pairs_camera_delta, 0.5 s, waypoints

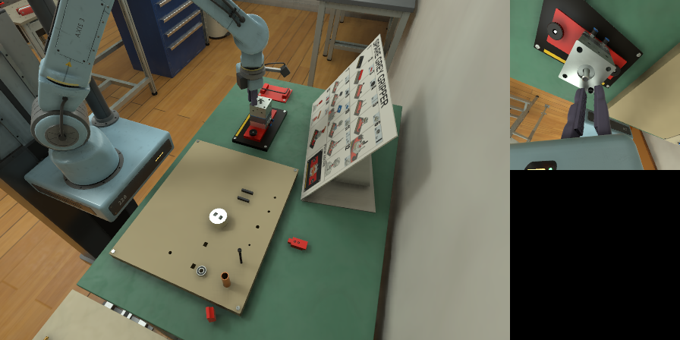R -5 -208 828, 2 63 77, 41 70 -58, 13. Base. Camera 602, -2 -64 -77

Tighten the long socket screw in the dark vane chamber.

position x=+4 y=-2 z=+3 rotation rx=-0.9 ry=-34.4 rz=-41.8 | base forward=+0 left=+0 turn_left=+0.0
